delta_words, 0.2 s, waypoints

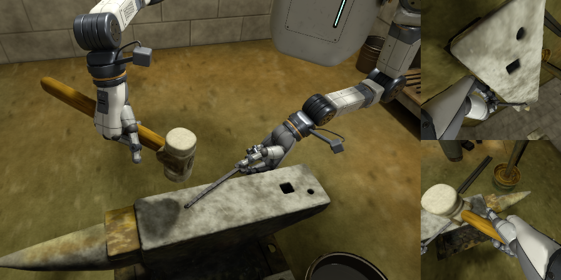R -107 453 440, 49 84 25, -40 47 -79, 0, tips 64 96 78, 21 34 77, 5 31 63, -11 29 57, -27 32 62. L 111 540 453, -91 -4 -41, 2 -100 5, 0, tips 14 -40 124, 24 -52 125, 7 -53 125, -10 -43 56, -22 -41 51. Camera 539, 4 71 70, 100 -6 0

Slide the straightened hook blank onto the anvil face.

R right 5 up 6 tipnear 2 tipright 2t499499502i500497489m500503494r499503493l500501497 L up 1 away 1 tipaway 0 open 1t503483493i498508496m499509495r500500500l500500500
